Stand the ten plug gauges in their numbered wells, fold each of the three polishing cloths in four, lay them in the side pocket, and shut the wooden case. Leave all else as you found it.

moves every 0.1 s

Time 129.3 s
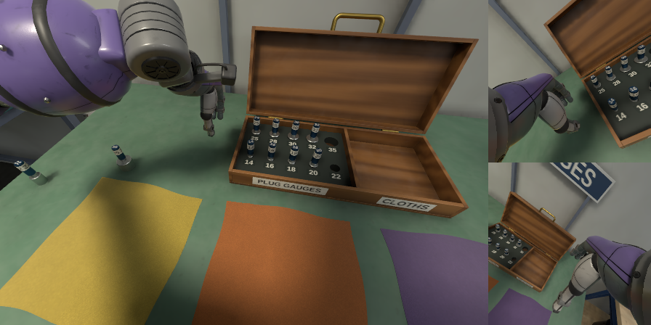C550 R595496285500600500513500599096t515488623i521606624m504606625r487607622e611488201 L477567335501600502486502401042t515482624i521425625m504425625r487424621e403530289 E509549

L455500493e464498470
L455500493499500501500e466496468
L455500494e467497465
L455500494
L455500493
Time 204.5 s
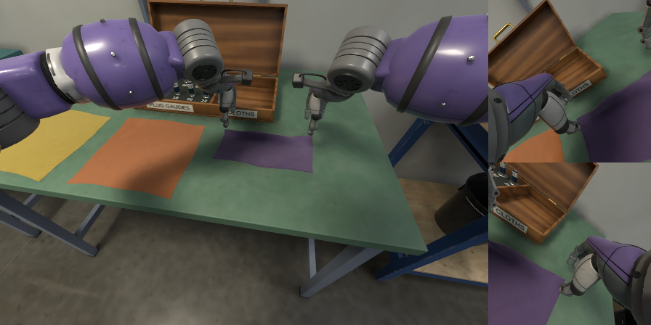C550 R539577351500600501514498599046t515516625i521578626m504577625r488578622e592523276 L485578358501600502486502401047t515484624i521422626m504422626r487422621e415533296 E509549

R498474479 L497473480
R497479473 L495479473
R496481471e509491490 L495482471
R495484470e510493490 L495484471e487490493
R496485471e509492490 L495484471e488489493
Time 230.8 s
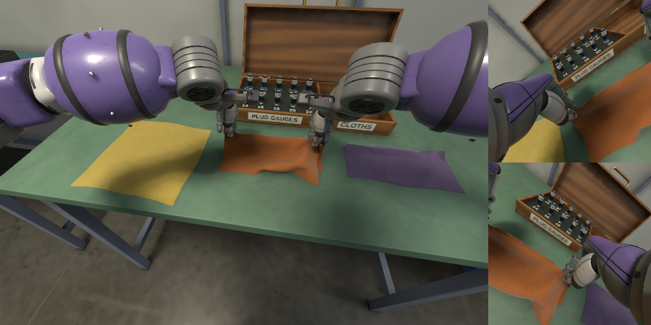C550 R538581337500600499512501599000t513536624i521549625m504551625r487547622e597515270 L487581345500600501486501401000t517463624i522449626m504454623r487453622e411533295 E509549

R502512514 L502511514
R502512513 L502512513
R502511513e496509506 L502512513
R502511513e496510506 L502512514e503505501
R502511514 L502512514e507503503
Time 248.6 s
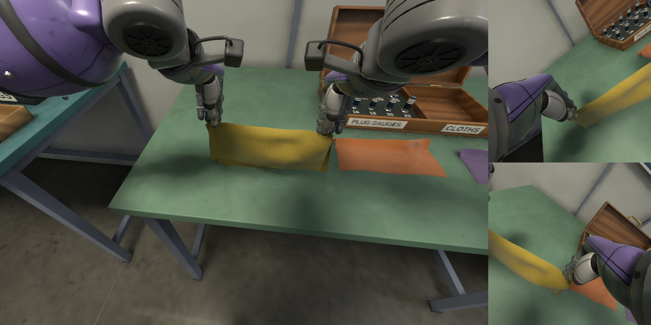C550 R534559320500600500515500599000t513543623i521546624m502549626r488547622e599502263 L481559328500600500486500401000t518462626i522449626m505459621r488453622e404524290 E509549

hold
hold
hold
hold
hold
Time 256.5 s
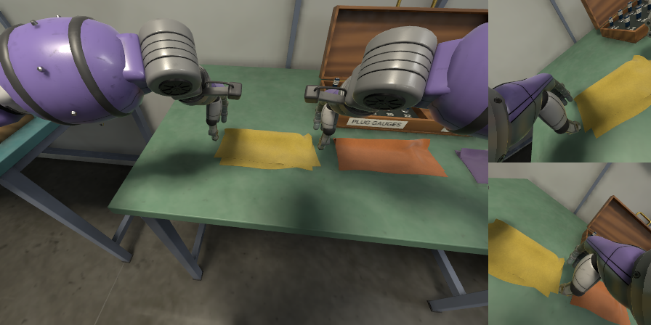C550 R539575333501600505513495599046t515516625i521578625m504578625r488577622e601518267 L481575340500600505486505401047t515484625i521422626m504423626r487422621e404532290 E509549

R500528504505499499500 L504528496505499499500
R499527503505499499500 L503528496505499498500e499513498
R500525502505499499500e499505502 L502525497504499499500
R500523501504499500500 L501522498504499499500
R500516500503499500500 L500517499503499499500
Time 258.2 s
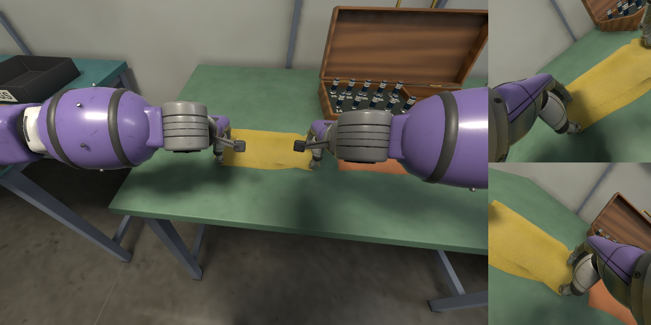C550 R539592335502599516511484598046t515516625i521578625m504578625r488577622e600526269 L482592339502599516488516402047t515484625i521422626m504423626r487422621e404542289 E509549

R500502500 L500502500
R500502500 L500502500t500499500
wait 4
R501502500
L499501501
R502502500t501500499 L498501501
R503502500 L498502502
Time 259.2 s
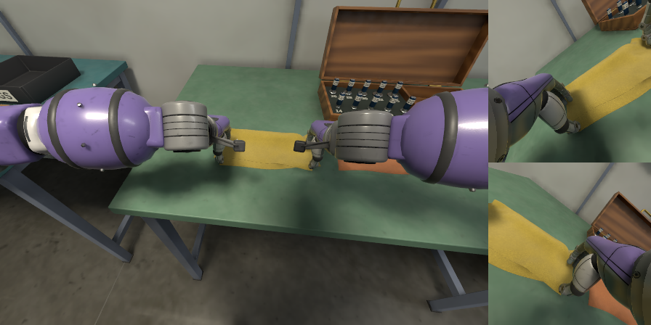C550 R539592335502599515511485598046t515517624i521578625m504578625r488577622e600526269 L482592339502599515488516402046t515483625i521422626m504423626r487422621e404542289 E509549

R503502500 L498502501
R503502499t500499500 L497501501
R503501499 L496501502t499500500
R504502500t499498501 L497502502
R504502500t498498501 L497502501t498501499
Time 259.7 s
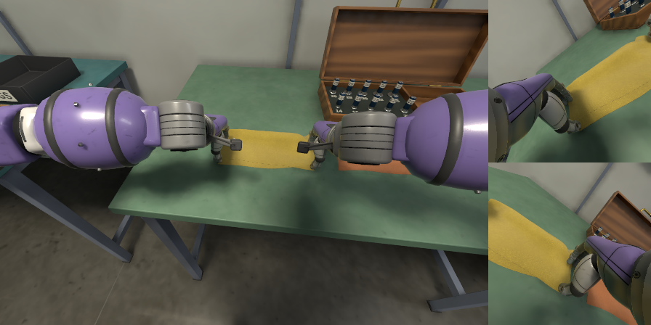C550 R541592335501599516511484598046t517517624i521578625m504578625r488577622e601526268 L481592339502599515489516402046t516483625i521422626m504423626r487422621e403542288 E509549

R504502499500500499500 L497501501
L498501502
R503502500t497498500 L498501502
R503502500 L498501501t497501500
Rt497497500
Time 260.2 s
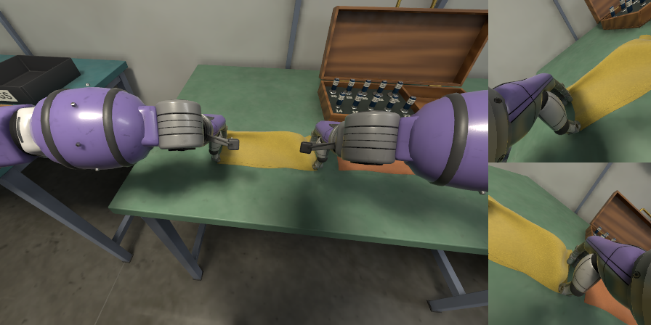C550 R542592335502599515511484598046t516517624i521578625m504578625r488577622e602525267 L480592340502599515489516402046t516483624i521422626m504423626r487422621e402542288 E509549

L499502501
R501502500t497498500 Lt497501501
hold
Rt498498501
L499502500
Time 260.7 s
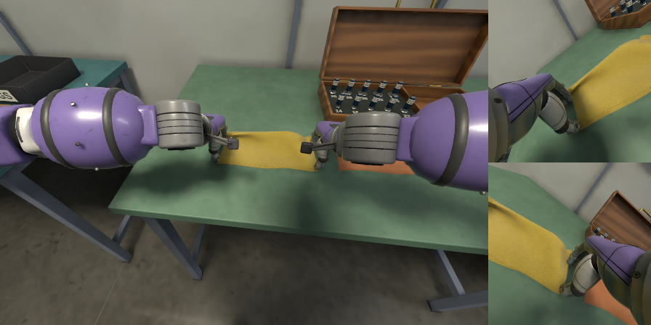C550 R542592335502599515511484598046t514516625i521578625m504578625r488577622e602525267 L480592340502599515489516402046t515483624i521422626m504423626r487422621e402542288 E509549

Rt499498501
Lt498502500
R501503500t500498500
Lt498503500
R501502500
R500500500 L500500500
R500496500 L500498500t499503500
R500491500t500499499 L500496500
R500486500t501501499 L500493500t501500500
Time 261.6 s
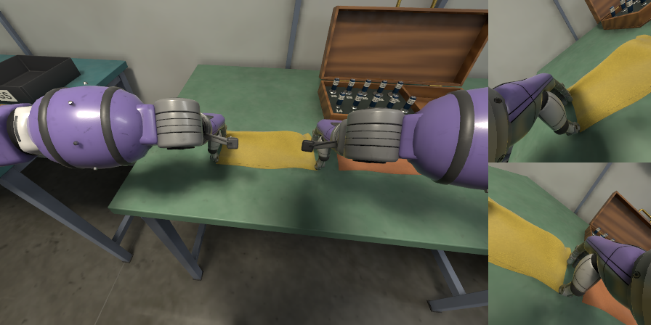C550 R542590334502599515511485598048t514515625i521578625m504578625r488577622e602524267 L479592340502599515489516402048t513485624i521422626m504423626r487422621e402541288 E509549

R500483500 L500491500t501499500
R501481500t501501500 L500490500t501498500
R502478499e505491494 L500489500
R503477498e506492493 L501488500t501505500i500495500m500494500r500494500
R505478496 L501488500t501509500i500491500m500490500r500491500
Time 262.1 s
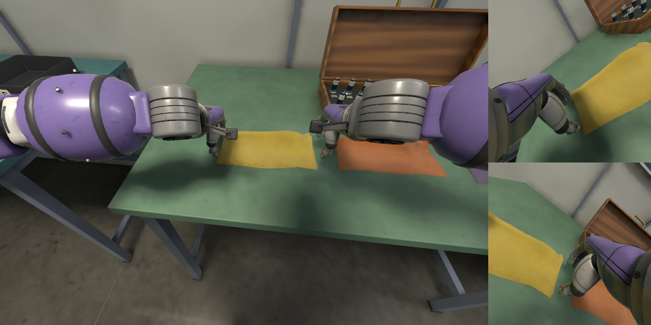C550 R543580334502599516511484598047t515516624i521578625m504578625r488577622e604519264 L479586340502599515489516402049t515485624i521421626m504422626r487421621e402539288 E509549

R507479495499499500500 L501488500
R510481493499498500500 L502489500
R513482492499497500500 L503488501
R514485490498497500500 L505489501
R515486489498497500500 L506490501499502500500
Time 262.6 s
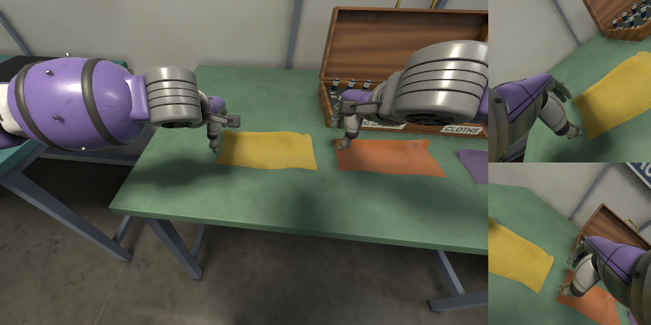C550 R549570330502599514508486599046t515516624i521578625m504578625r488577622e609515257 L481580340502599516488516402065t515493624i521414626m504413626r487413621e403537289 E509549

R516486489498497500500 L508491501499507501500
R516486489498497500500e513502478 L509493501499512501500
R515487489498497500500e511501479 L510495502499515501500
R516487489499497500500e510500479 L511497502499517501500e498494500
R515486489499497500500e509500479 L512498502499518502500
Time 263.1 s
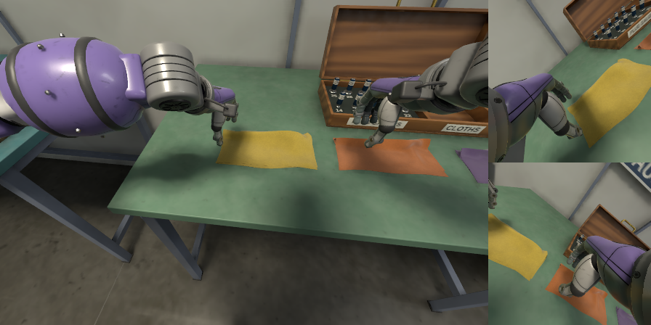C550 R557562324501599511502489599046t515516624i521578625m504578625r488577622e615513245 L486576341503599513467513407065t515493624i521413626m504413626r487413621e403534289 E509549

R516486489498497500500 L512500502499518502500
R516487489498497500500 L512501502499518501500
R515487489498497500500 L511501502499518501500
R515487489498497500500 L511501502499518501500
R516487489498498500500 L512502501499518501500
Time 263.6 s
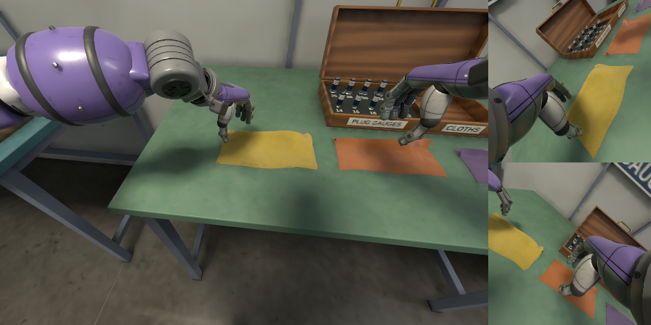C550 R565556318500600509497491600046t515516624i521578625m504578625r488577622e619514235 L491576342504599510440510421065t515493624i521413626m504413626r487413621e404532290 E509549

R516487489498498500500 L512502502499518502500
R516486489498497500500 L512502502499518502500
R516487489498497500500 L512501502499518501500
R516487489499497500500 L511502502498518501500e512498507
R515486489499497500500 L512502502498518502500e514498508
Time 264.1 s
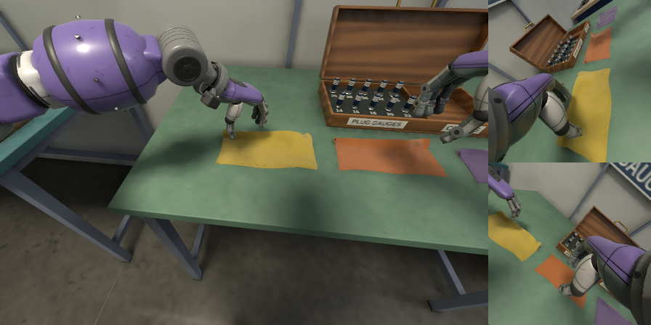C550 R574548312500600506491494599046t515516624i521578625m504578625r488577622e621516226 L498578343504600506415506447065t515493624i521413626m504413626r487413621e409532294 E509549

R515487489498497500500 L512501502499518502500e515500508
R516487490498497500500 L511502502499518502500
R516486490498497500500 L512502502499518501500
R516487489498497500500 L512502502499518501500
R515488489498498500500 L512502502499517501500
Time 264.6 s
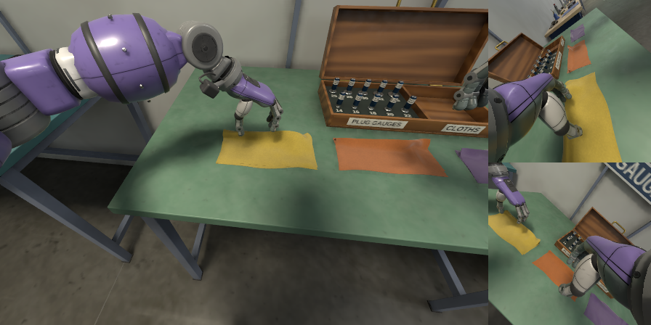C550 R582541307500600503486497599046t515516624i521578625m504578625r488577622e622518219 L504578343502600503403503475065t515493624i521413626m504413626r487413621e419534298 E509549

R514488490498498500500 L511501501499517502500
R513488491499498500500 L510502501499515502500
R511490492499498500500 L509501502499513501500
R509492494499498500500 L507501501500510501500
R507495496 L505501501500507501500
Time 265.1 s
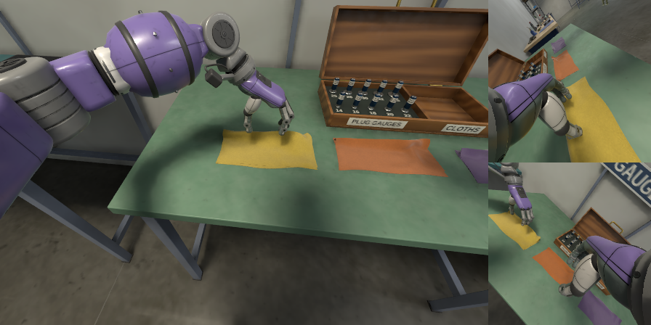C550 R589535302499600501482499598046t515516624i521578625m504578625r488577622e622519216 L510579344500600500400500504065t515493624i521413626m504413626r487413621e429536302 E509549

R504497497 L503500500500505500500
R502498498 L501500500
hold
L500501501500500501500
hold
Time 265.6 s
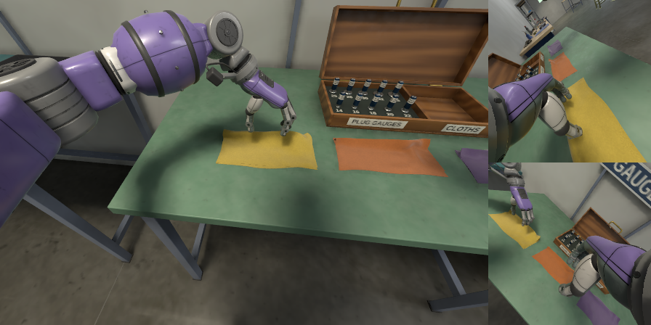C550 R590534301499600500482499598046t515516624i521578625m504578625r488577622e622519216 L511579344500600500400500509065t515493624i521413626m504413626r487413621e431536302 E509549

L500500500
hold
L500501500
L500503500
L500507499
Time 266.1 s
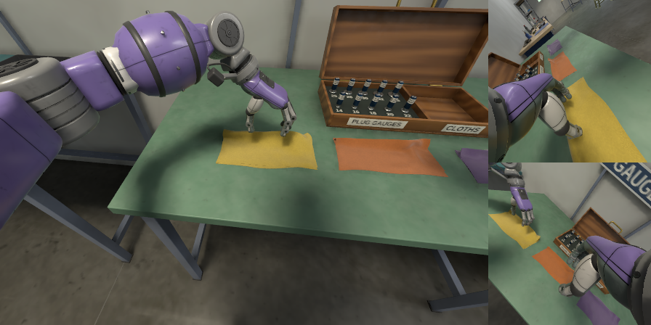C550 R590534301499600500482499598046t515516624i521578625m504578625r488577622e622519216 L511580344500600500400500509065t515493624i521413626m504413626r487413621e431536302 E509549

L500510499e498501499
L501513499
L502514499500499500500
L502517499
L501515499
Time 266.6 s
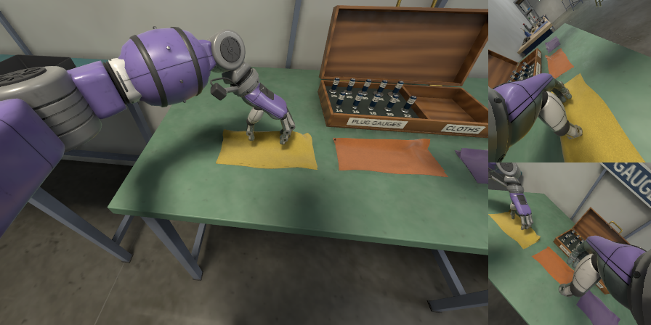C550 R590534301499600500482499598046t515516624i521578625m504578625r488577622e622519216 L511587344499600500400499508065t515493624i521413626m504413626r487413621e431539302 E509549

L500513499
L500510499
L501507500500499500500
hold
L500501500
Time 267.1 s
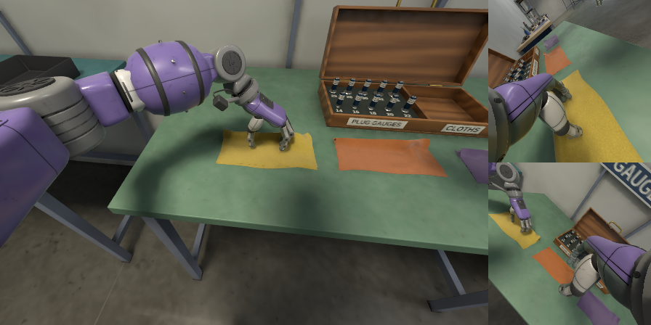C550 R590534301499600500482499598046t515516624i521578625m504578625r488577622e622519216 L511591344499600500400499507065t515493624i521413626m504413626r487413621e431541301 E509549

hold
hold
L500501500
L500503500
L500504500
L500504500
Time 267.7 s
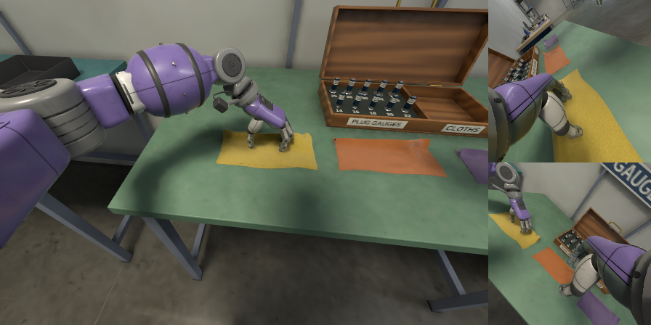C550 R590534301499600500482499598046t515516624i521578625m504578625r488577622e622519216 L511592344499600500400499507065t515493624i521413626m504413626r487413621e431542301 E509549

L500504500
L500504500
L500505500
hold
Lt500494500i500504500m500505500r500505500
hold
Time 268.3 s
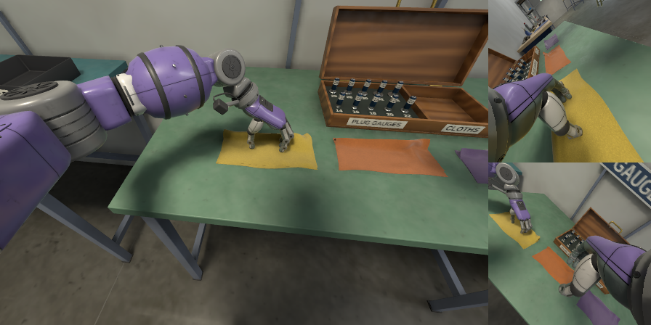C550 R590534301499600500482499598046t515516624i521578625m504578625r488577622e622519216 L512593344501600500400501507063t515492624i521414626m504414625r487414621e431543301 E509549

Li500504500m500505500r500505500
Lt500495500i500505500m500505500r500505500
Lm500505500r500505500
Lt500496500i500505500m500505500r500505500
Lt500496500i500505500m500505500r500505500
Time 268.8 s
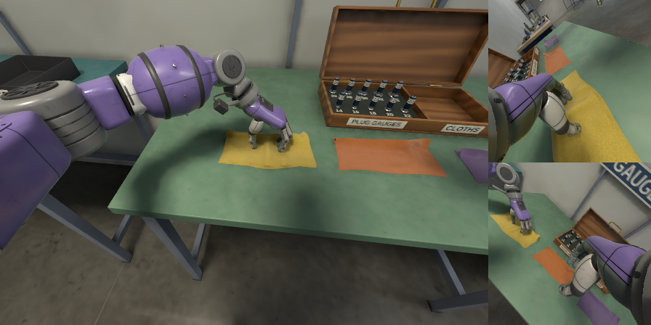C550 R590534301499600500482499598046t515516624i521578625m504578625r488577622e622519216 L512593344500600500400500507052t515487624i521419625m504421625r487423621e432543301 E509549

Lt500496500i500505500m500505500r500505500
Lt500496500i500505500m500504500r500505500
Lt500496500i500505500m500505500r500505500
Lt500495500i500505500m500504500r500505500
Lt500495500i500505500m500504500r500504500
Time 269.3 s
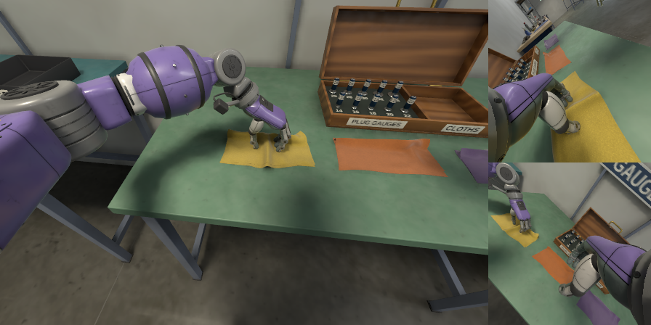C550 R590534301499600500482499598046t515516624i521578625m504578625r488577622e622519216 L512593344500600500400500507042t515483624i521424625m504428625r487430621e432542301 E509549

L498504500t500495500i500505500m500504500r500504500
Lt500495500i500505500m500504500r500504500
Lt500495500i500505500m500505500r500504500
Lt500495500i500505500m500505500r500504500
Lt501495500i500505500m500505500r500504500
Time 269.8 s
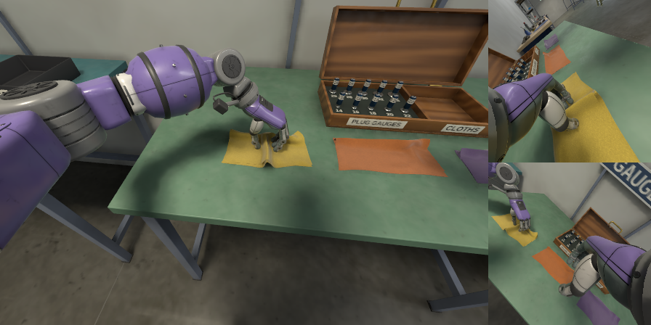C550 R590534301499600500482499598046t515516624i521578625m504578625r488577622e622519216 L512593344500600500400500507030t514477625i521430625m504434625r487437621e431542301 E509549

L499505500t501494500i500505500m500505500r500504500
Lt500494500i500505500m500505500r500505500
Lt500494500i500505500m500505500r500505500
L500504500t500493500i500506500m500505500r500505500
Lt500492499i500506500m500505500r500505500
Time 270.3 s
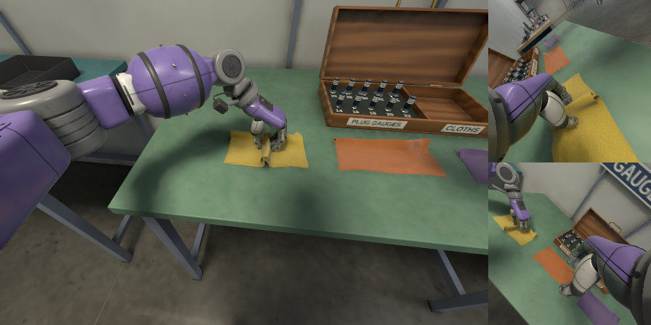C550 R590534301499600500482499598046t515516624i521578625m504578625r488577622e622519216 L512593344500600500400500507018t514472625i521435626m504442625r487444622e432542302 E509549

Lt501491499i500506500m500505500r500505500
L499505500t501492499i500506500m500505500r500505500
Li500506500m500505500r500505500
Lt500495500i500507500m500505500r500505500
L498504500t500495500i500507500m500506500
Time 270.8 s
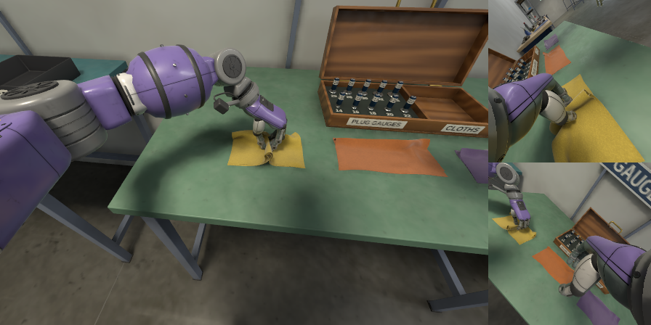C550 R590534301499600500482499598046t515516624i521578625m504578625r488577622e622519216 L512593344500600500400500507002t515463625i521444626m504449626r487451622e432542301 E509549

Lt500494500i500508499
L498505500i500505499m500502499
Lt501482494i499511496m500506497
Lt503471488i498517493m501509495
Lt504463482i497522490m501512494
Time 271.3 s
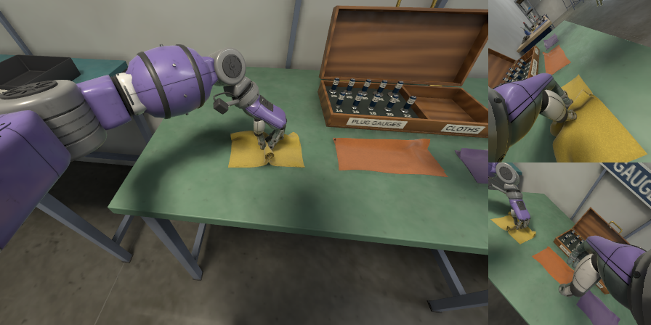C550 R590534301499600500482499598046t515516624i521578625m504578625r488577622e622519216 L512593344500600501400500507000t515463626i521448626m505450626r487453622e431542301 E509549

L499504500499500500500
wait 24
L499503500
L499501500
L499497500
L500493499
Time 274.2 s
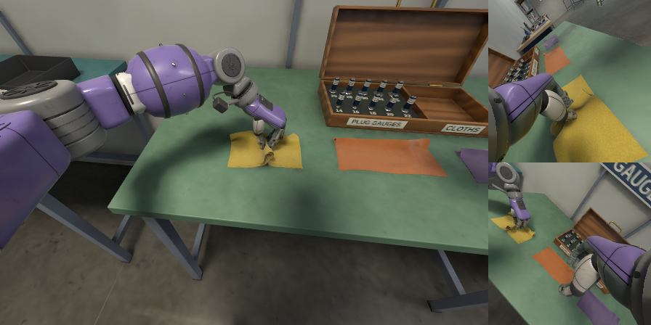C550 R590534301499600500482499598046t515516624i521578625m504578625r488577622e622519216 L511593344500600500400500507000t515462626i523449626m505449627r487453622e431542301 E509549

L500488500m500513493
L500485500
L500482500
L500481500
L500479500
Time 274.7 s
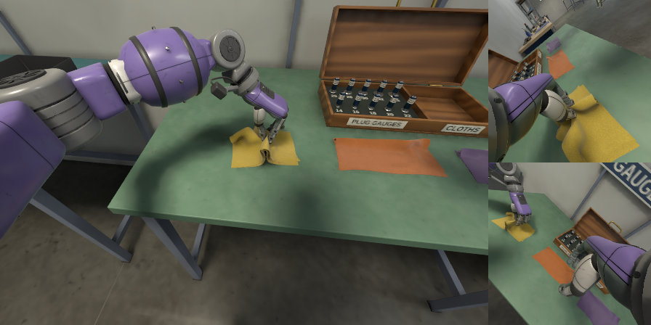C550 R590534301499600500482499598046t515516624i521578625m504578625r488577622e622519216 L511584344500600500400500507000t515460625i523449626m502453625r487453622e431538302 E509549

L500479500
L500478500
L500479500e500487501
L500479500e500485501
L500479500
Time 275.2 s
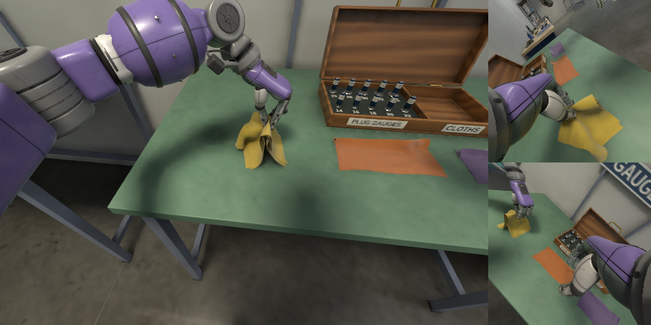C550 R590534301499600500482499598046t515516624i521578625m504578625r488577622e622519216 L511573343500600500400500507000t515460625i523449626m502453625r487453622e431532302 E509549

L500478500
L500478500
L500481500
L500483500
L501485500
